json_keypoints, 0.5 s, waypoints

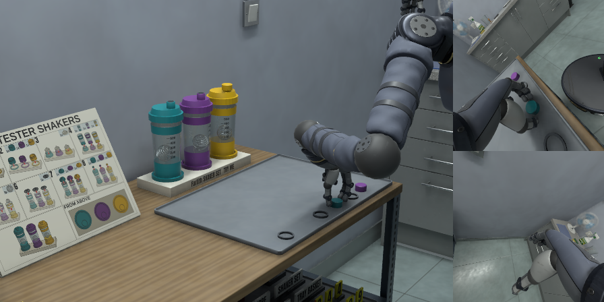R 589 -30 449, 0 0 -100, 100 0 0, 96, tips 15 -12 123, 21 106 124, 4 106 125, -13 107 122, -28 104 102. L 212 341 26, 0 0 -100, -50 86 0, 40, tips 15 -19 124, 24 -74 125, 6 -74 125, -10 -40 66, -21 -39 60. Base. Camera -1439 1007 738, 93 -21 -31, -22 -98 0
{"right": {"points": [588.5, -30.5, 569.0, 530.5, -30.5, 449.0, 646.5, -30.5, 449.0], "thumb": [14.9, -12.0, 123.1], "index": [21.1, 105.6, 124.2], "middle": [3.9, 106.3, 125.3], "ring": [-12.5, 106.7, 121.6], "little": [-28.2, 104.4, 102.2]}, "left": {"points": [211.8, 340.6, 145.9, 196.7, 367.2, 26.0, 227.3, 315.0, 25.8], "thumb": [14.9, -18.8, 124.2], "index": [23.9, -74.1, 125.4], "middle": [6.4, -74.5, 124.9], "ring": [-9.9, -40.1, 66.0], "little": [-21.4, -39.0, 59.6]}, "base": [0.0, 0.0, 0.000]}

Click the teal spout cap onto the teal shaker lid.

{"right": {"points": [588.5, -29.9, 569.0, 530.5, -29.9, 449.0, 646.5, -29.9, 449.0]}, "left": {"points": [211.9, 341.5, 142.2, 204.2, 354.1, 22.2, 219.5, 328.1, 22.3], "thumb": [16.8, -43.6, 118.9], "index": [22.5, -57.6, 122.6], "middle": [6.0, -59.8, 122.2], "ring": [-9.9, -40.1, 64.0], "little": [-20.9, -39.0, 57.6]}, "base": [0.0, 0.1, -0.001]}
